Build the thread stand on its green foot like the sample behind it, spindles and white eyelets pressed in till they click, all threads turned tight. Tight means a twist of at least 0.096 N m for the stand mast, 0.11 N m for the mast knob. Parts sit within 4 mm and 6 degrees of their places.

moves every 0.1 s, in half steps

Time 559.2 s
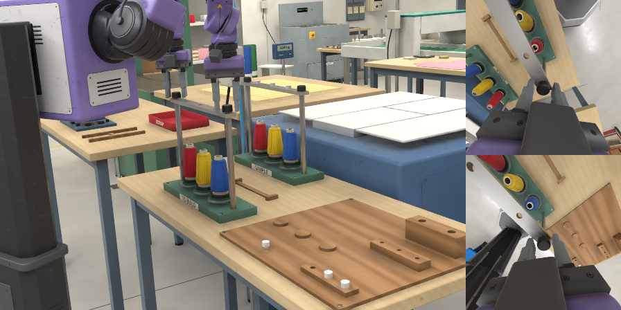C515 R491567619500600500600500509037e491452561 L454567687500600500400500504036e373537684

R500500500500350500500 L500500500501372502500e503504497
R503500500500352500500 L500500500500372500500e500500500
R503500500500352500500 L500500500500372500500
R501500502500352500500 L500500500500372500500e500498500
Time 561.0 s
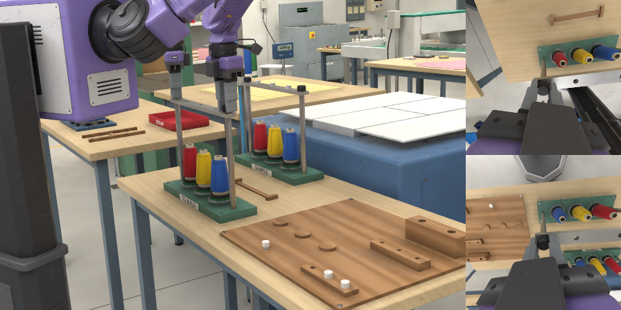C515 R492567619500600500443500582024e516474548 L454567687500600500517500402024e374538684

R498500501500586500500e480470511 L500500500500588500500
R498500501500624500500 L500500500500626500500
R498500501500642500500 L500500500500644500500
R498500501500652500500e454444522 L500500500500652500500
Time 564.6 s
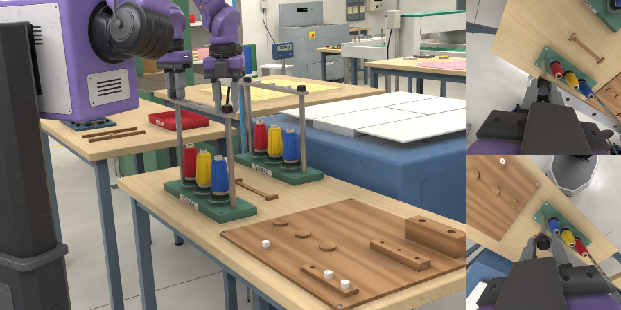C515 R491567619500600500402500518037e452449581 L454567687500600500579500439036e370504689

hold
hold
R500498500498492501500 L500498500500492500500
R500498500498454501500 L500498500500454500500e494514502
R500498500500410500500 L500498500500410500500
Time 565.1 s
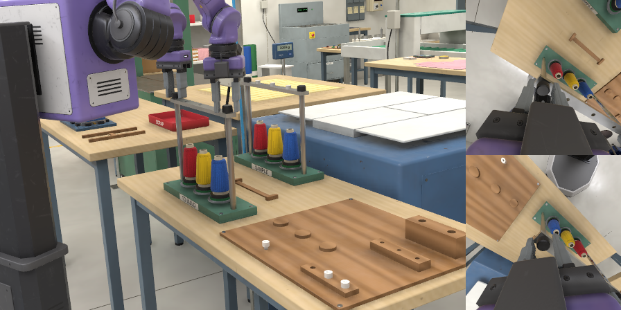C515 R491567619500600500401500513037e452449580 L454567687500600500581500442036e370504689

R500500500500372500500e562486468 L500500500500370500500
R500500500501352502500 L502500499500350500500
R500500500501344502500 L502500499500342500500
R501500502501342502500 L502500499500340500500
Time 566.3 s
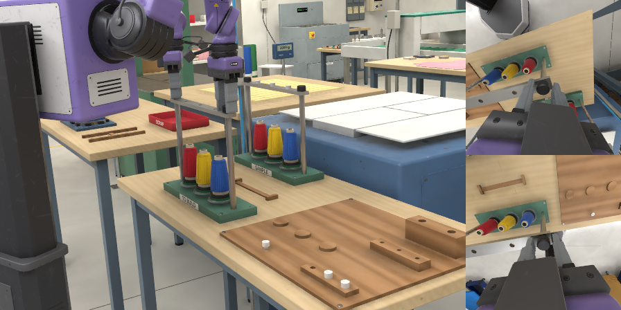C515 R491567619499600500557500418037e484449564 L454567687500600500487500599036e370516690

R501500502500340500500 L500500500501338502500e505536496
R501500502500340500500 L500500500500338500500
R502500499500340500500 L502500499500340500500
R500498500500342500500e578556460 L499500498500340500500
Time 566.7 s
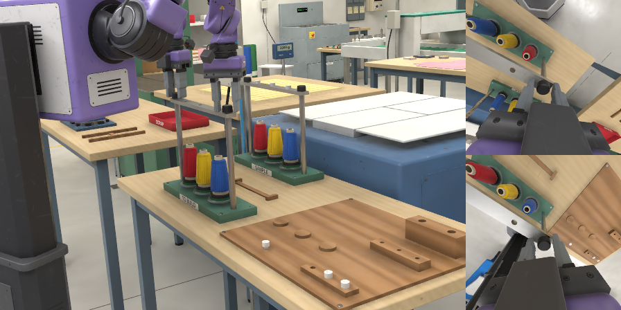C515 R491567619500600500599500485037e497455558 L454567687500600500418500558036e370521689

R500498500500342500500 L499500498500340500500
R501498502501342502500 L499500498500338500500
R503500500501340502500 L500500500500338500500
R503500500501340502500e558564470 L500500500501338502500e510540490
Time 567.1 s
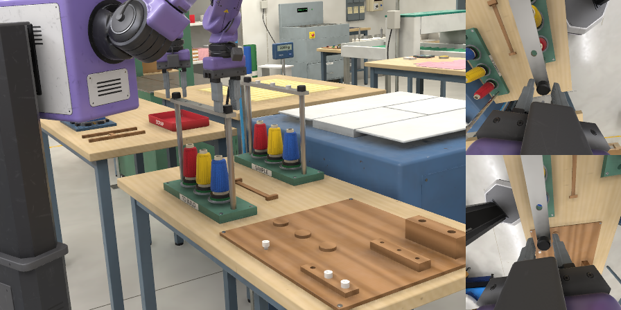C515 R491567619500600500579500562037e508464552 L454567686500600500402500480036e371526688

R500500500500340500500 L500500500501338502500
R500500500500340500500e548564476 L500500500500338500500
R500500500502340499500 L500500500500338500500
R500500500500348500500 L498500501500346500500
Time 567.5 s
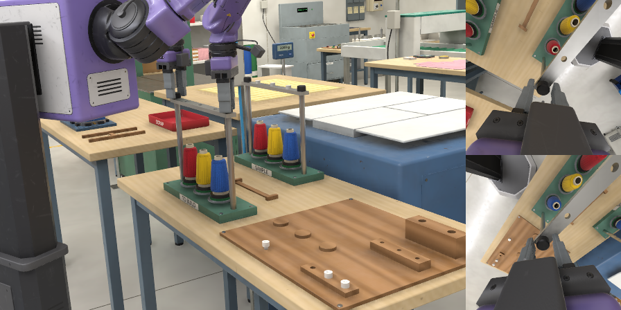C515 R491567619500600499509501600037e515473549 L454567687500600500448500415036e372532686

R500500500500386500500 L500500500500384500500
R500500500500430500500
L500500500500468500500
R500500500500488500463 L498500501500488500463
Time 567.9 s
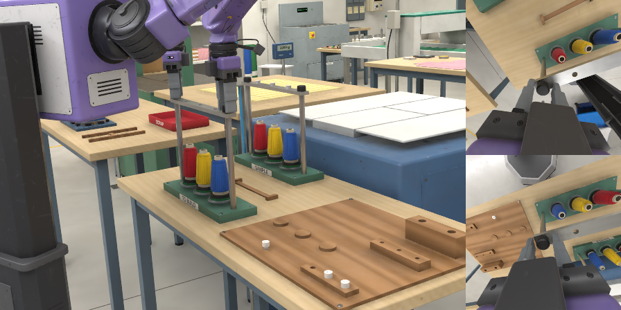C515 R492567619500600500461500592037e518478548 L454567687500600500495500400036e373535685

hold
hold
hold
R498500501500508500500 L500500500500508500500
R498500501500544500500e496490501 L500500500500544500500
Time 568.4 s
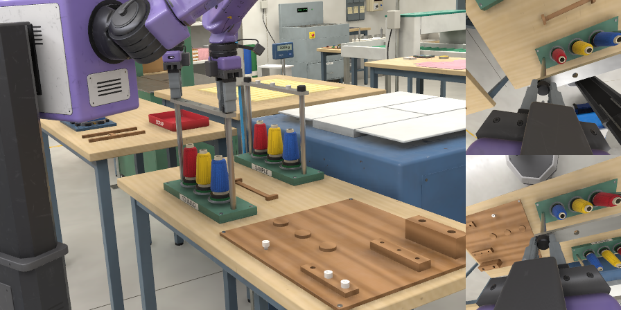C515 R492567619500600500460500591025e518478547 L454567687500600500496500400025e373535685

R498500501500588500500 L500500500500588500500
R498500501500624500500 L500500500500624500500
R498500501500644500500e469450515 L498500501500644500500
R498500501500650500500 L498500501500652500500
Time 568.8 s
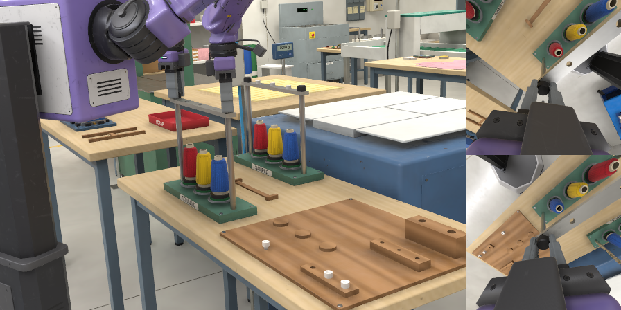C515 R492567619500600500508500600025e515473549 L454567686500600500449500414025e372532686

R498500501500654500500 L498500501500654500500
R498500501500654500500e452442524 L498500501500656500500
R498500501500656500500 L498500501500656500500
R500500503500656500500e442442530 L500500503500656500500e495468507
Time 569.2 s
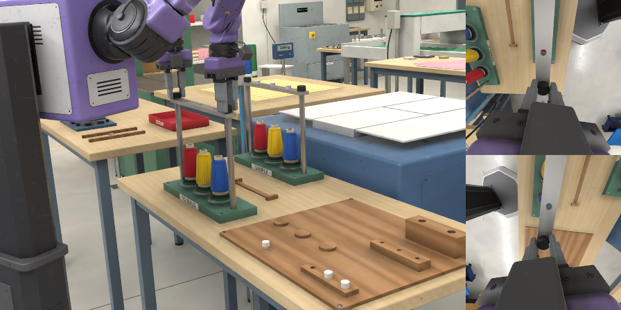C515 R492567619500600500575500566025e508465552 L454567686500600500403500476025e371526688

R500500503500656500500 L501500502500656500500
R500500503500656500500e432444537 L501500502500656500500
R500500503499654498500 L501500502500656500500
R500500503499654498500 L501500502500656500500
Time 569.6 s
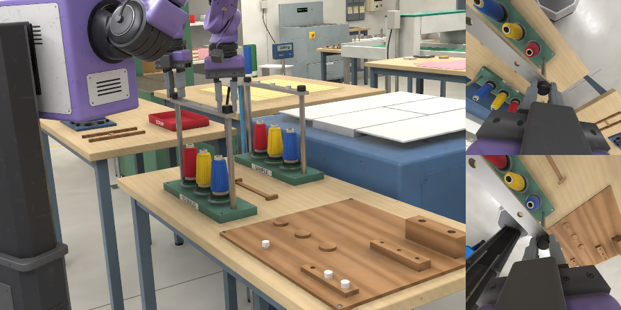C515 R491567619500600500600500493025e499456557 L453567686500600500415500552025e370521689

R500500503499654498500e420456542 L501500502500656500500
R500500503500656500500 L501500502500656500500
R500500503499656498500 L501500502500656500500
R501500502499656498500 L501500502500656500500e498474501
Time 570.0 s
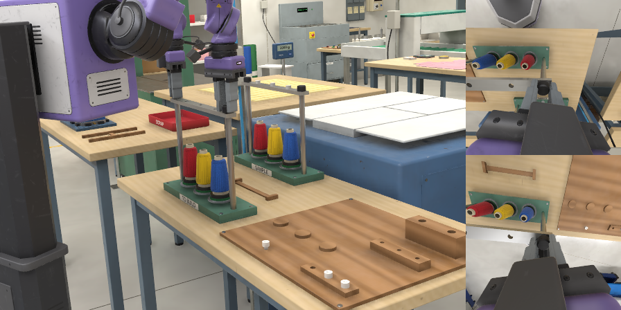C515 R491567619499600500565500424025e487450563 L453567686500600500477500597025e370516689

R501500502499654498500 L501500502500656500500
R501500502499654498500e422484540 L503500500500656500500
R501500502499654498500 L503500500500656500500
R500502500499654498500 L502500499500656500500
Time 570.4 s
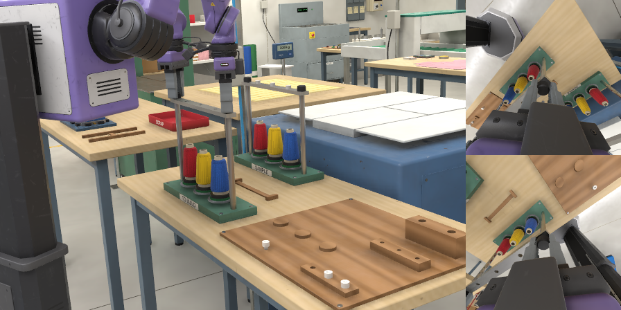C515 R491567619500600501492500400025e475447569 L453567687500600500553500585025e370512689

R500502500499654498500 L502500499500656500500
R500502500497654500500 L502500499499656498500
R500502500497654500500e431504538 L502500499499656498500e499480498
R500502500498654501500 L502500499499656498500
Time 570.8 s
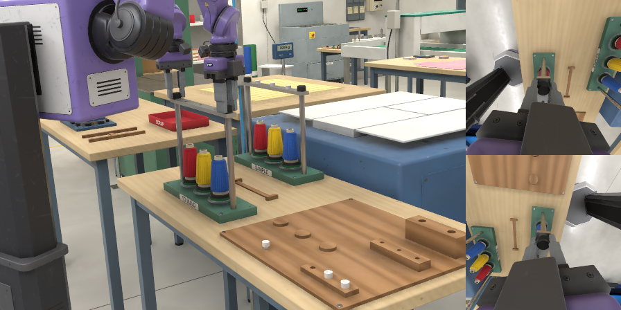C515 R491567619500600500424500435025e464447574 L453567687500600500598500522025e370507689

R500502500500654500500 L502500499500656500500
R502502499500654500500 L502500499500656500500
R500502500500646500500e444514533 L500500500500648500500
R500502500498610501500 L500500500499612498500
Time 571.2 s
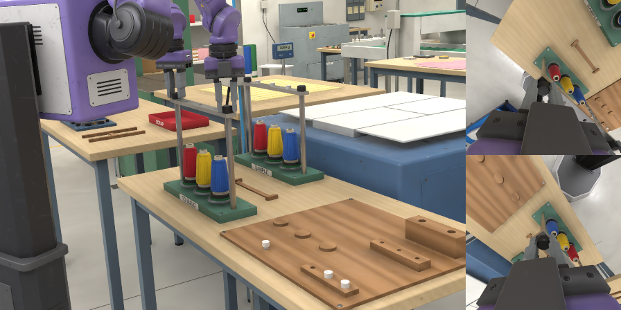C515 R492567619500600501400500508025e454448579 L454567687500600500584500446025e370504689

L500500500500570500500
R499502498498530501500
hold
hold
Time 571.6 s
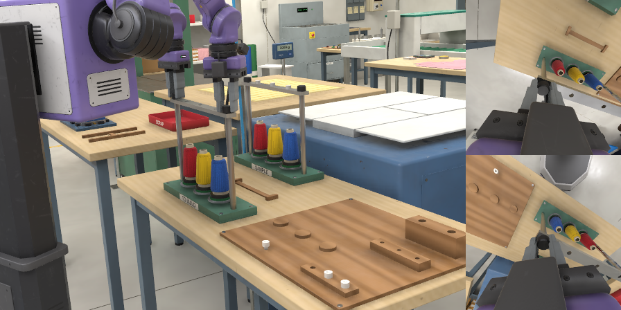C515 R492567619500600500407500536025e451449581 L454567687500600500565500424025e370503689

hold
hold
R499502498500498500512 L500500500500500500512
hold
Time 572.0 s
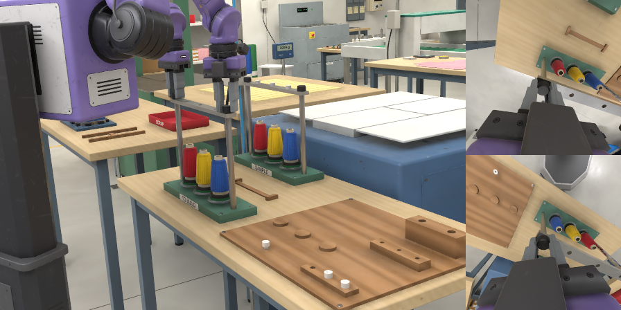C515 R492567619500600500407500537037e451449581 L454567687500600500564500423027e370503689

hold
hold
R500498500498492501500 L499500498500492500500
R500498500498456501500 L499500498500456500500e497514503
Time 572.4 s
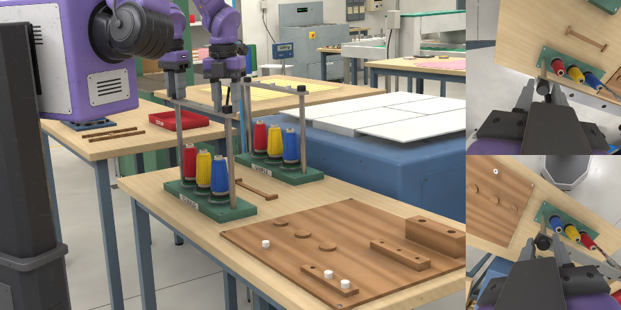C515 R491567619500600500406500535037e451449581 L454567687500600500565500424037e370503689

R500498500500414500500 L500500500500412500500
R500500500501378502500 L500500500500376500500
R500500500501358502500e569486464 L500500500500356500500
R500500500501350502500 L502500499500348500500
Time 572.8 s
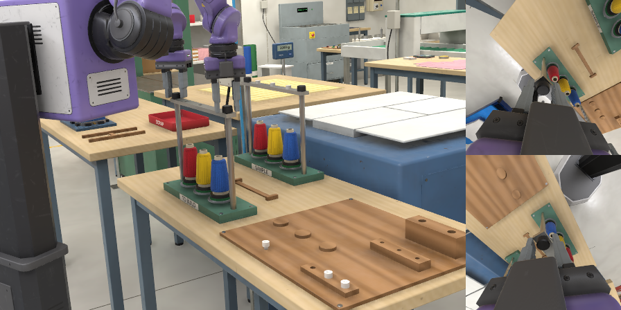C515 R491567619500600500402500478037e457448578 L454567687500600500596500473037e370506689

R500500500500348500500 L502500499500346500500
R500500500500346500500 L502498499500344500500
R500500500500346500500e574500461 L500500500500344500500e497528503
R500500500501346502500 L498500501500344500500
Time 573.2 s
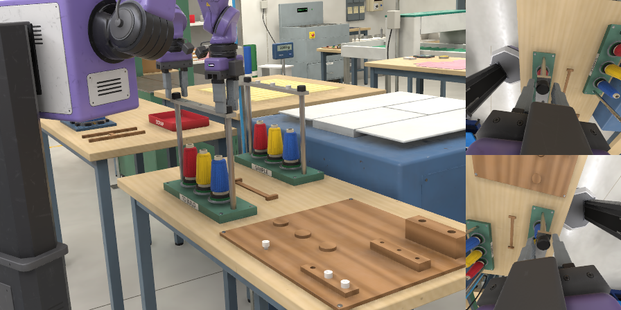C515 R491567619500600500446500416037e468447573 L454567687500600500587500549037e370508689

R501498502501346502500 L500500500502344499500
R501498502501346502500 L500500500502344499500
R500498500500346500500 L499500498500344500500
R500500500500348500500e581522460 L500500500500344500500e500532500
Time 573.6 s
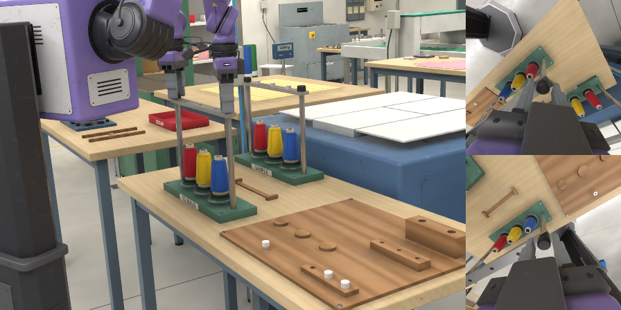C515 R491567619500600500522500402037e479448567 L454567687500600500526500596037e370512690

R500500500500348500500 L498500501500344500500
R501500502500348500500 L500500500500344500500
R501500502500346500500 L500500500500344500500
R501500502501346502500e581544457 L502500499500344500500
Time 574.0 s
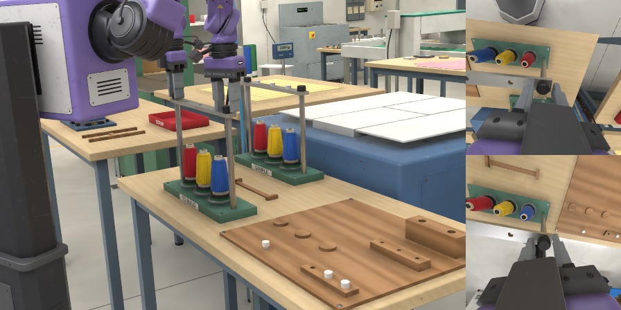C515 R491567619500600500584500446037e491452561 L454567687500600500450500587037e370517689

R500500500501346502500 L500500500500344500500
R500498500501348502500e580556458 L500500500500344500500e506538495
R502500499500348500500 L500500500500344500500
R501498502500348500500e567560466 L500500500500344500500
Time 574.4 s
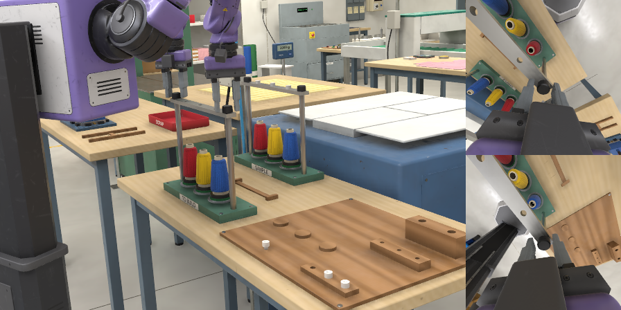C515 R491567619499600500598501521037e503459555 L454567687500600500403500525037e370522689

R501500502502348499500 L500500500500344500500
R501500502500346500500 L500500500500344500500
R500500500500346500500e551562474 L500500500500344500500
R500500500500346500500 L499500498500344500500
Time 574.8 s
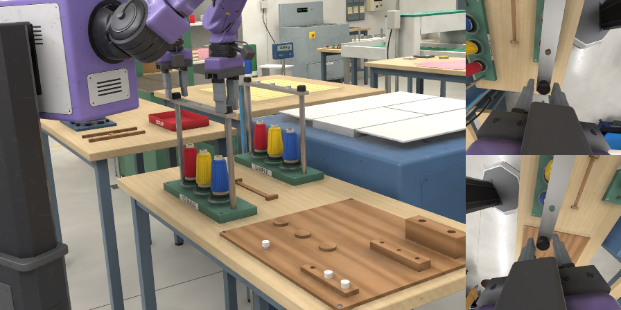C515 R491567619500600499554500584037e511468551 L454567687500600500414501449037e371527688

R500498500500346500500 L499500498498344501500
R502498499500346500500 L500500500498346501500
R500498500500354500500e532552482 L500500500498352501500
R500500500500390500500 L500500500500388500500
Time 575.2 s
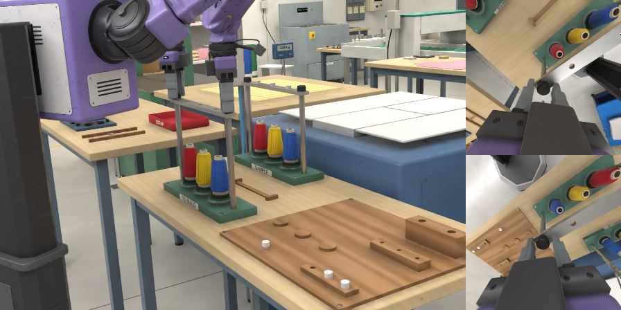C515 R491567619500600500481501598037e517476548 L454567687500600500475500403037e372532686

hold
hold
R500500500501490502463 L500500500500490500463
hold
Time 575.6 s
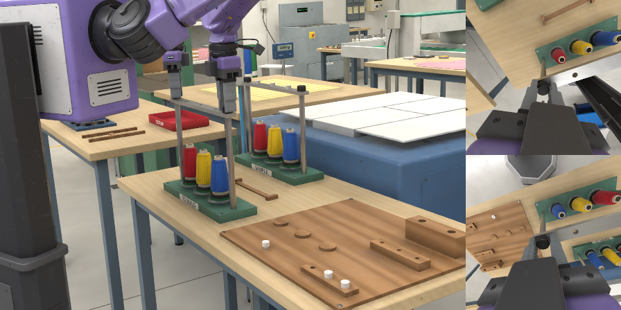C515 R492567619500600500461500592025e519480547 L454567687500600500495500400025e373534686

hold
R498500501500500500500 L498500501
R498500501500508500500 L498500501500506500500
R498500501500544500500 L498500501500544500500
